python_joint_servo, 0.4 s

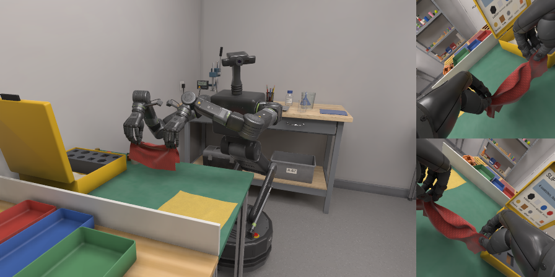R joints 71 27 -21 89 48 -98 7, 626 -220 937, 1 7 -100, 94 34 4, 0, tips 17 37 123, 23 52 126, 3 52 125, -13 47 122, -27 49 109. L joints 97 6 -70 86 47 -95 73, 585 -63 937, 5 -7 -100, -100 -3 -4, 0, tips 15 -40 123, 21 -54 126, 4 -52 124, -12 -47 122, -28 -49 109. Torso joints 171. Base. Camera 1434 680 1307, -81 -51 -29, -54 84 2
right.servo_j([1.247, 0.474, -0.358, 1.556, 0.838, -1.709, 0.123])
right.gripper.move(0.000)
right.move_thumb(0.017, 0.037, 0.123)
right.move_index(0.023, 0.052, 0.126)
right.move_middle(0.003, 0.052, 0.125)
right.move_ring(-0.013, 0.047, 0.122)
right.move_little(-0.027, 0.049, 0.109)
left.servo_j([1.699, 0.110, -1.227, 1.496, 0.819, -1.661, 1.275])
left.gripper.move(0.000)
left.move_thumb(0.015, -0.040, 0.123)
left.move_index(0.021, -0.054, 0.126)
left.move_middle(0.004, -0.052, 0.124)
left.move_ring(-0.012, -0.047, 0.122)
left.move_little(-0.028, -0.049, 0.109)
torso.move(0.171)
base.move(0.000, 0.000, 0.000)

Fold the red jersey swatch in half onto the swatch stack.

right.servo_j([1.343, 0.468, -0.366, 1.472, 0.840, -1.721, 0.076])
right.move_thumb(0.017, 0.054, 0.117)
right.move_index(0.020, 0.040, 0.121)
right.move_middle(0.004, 0.046, 0.122)
left.servo_j([1.760, 0.064, -1.199, 1.414, 0.848, -1.663, 1.262])
left.move_thumb(0.017, -0.058, 0.116)
left.move_index(0.020, -0.041, 0.121)
left.move_middle(0.004, -0.049, 0.123)
